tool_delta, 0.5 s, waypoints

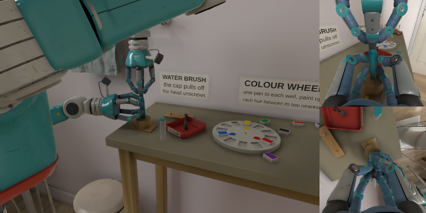R -64 196 686, 0 100 -2, -100 0 3, 7, tips 0 -9 122, 11 0 123, 0 11 123, -10 0 123. L -69 253 685, 100 1 -5, -3 -71 -71, 20, tips 0 16 122, 17 0 122, 0 -17 122, -17 0 122. Base. Camera 1187, -1 35 94, 100 3 0

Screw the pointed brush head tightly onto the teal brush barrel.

R500501500499500624493t500517489i476500483m500476483r524500482 L500499500501501500485t502481489i474506484m509519489r519507490 B500500499
